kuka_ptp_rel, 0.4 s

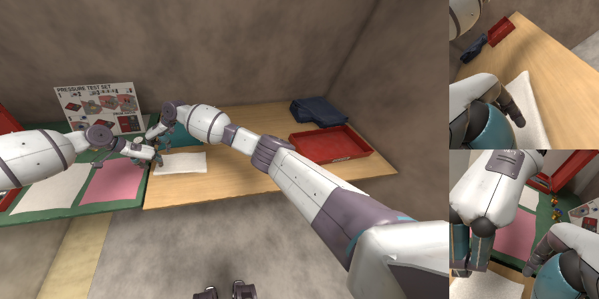R joints 73 3 -66 65 76 -63 -34, 703 262 81, -8 2 -100, 10 99 1, 26, tips 21 26 153, 22 91 155, 9 54 93. L joints 85 66 -94 101 112 -44 -69, 608 288 77, 10 -1 -100, -9 100 -2, 26, tips 21 -26 153, 22 -90 154, 9 -54 93. Torso joints 528. Base. Camera 155 -9 699, 64 -7 -77, -12 -99 0

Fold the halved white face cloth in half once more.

R: PTP_REL {A1 1.24, A2 -2.91, A3 -0.77, A4 -4.81, A5 3.38, A6 -1.03, A7 -6.40}
R: GRIP(26.0)
L: PTP_REL {A1 0.74, A2 -0.72, A3 -0.92, A4 -0.93, A5 2.15, A6 -1.82, A7 -4.87}
L: GRIP(26.2)
